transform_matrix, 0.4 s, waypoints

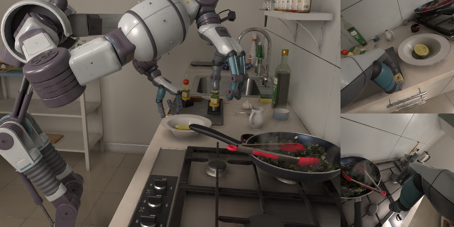R 627 -656 269, -3 -1 -100, 25 -97 1, 76, tips 21 10 153, 30 106 155, 5 106 155. L 552 -145 30, -5 -17 -98, -97 25 0, 18, tips 22 -32 153, 23 -85 155, 8 -54 93. Base. Camera 355 -1470 480, 14 94 -32, 99 -15 0
right matrix: 0.969 0.246 -0.028 0.627 0.245 -0.969 -0.015 -0.656 -0.031 0.007 -0.999 0.269; gripper: 0.076; thumb: 0.021 0.010 0.153; index: 0.030 0.106 0.155; middle: 0.005 0.106 0.155
left matrix: -0.245 -0.968 -0.048 0.552 -0.953 0.250 -0.173 -0.145 0.179 0.004 -0.984 0.030; gripper: 0.018; thumb: 0.022 -0.032 0.153; index: 0.023 -0.085 0.155; middle: 0.008 -0.054 0.093
base: 0.000 0.000 0.000

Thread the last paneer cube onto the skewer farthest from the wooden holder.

right matrix: 0.969 0.246 -0.028 0.627 0.245 -0.969 -0.015 -0.656 -0.031 0.008 -0.999 0.269; thumb: 0.022 0.010 0.153; index: 0.030 0.107 0.155
left gripper: 0.009; thumb: 0.022 -0.036 0.153; index: 0.023 -0.080 0.155; middle: 0.009 -0.054 0.094
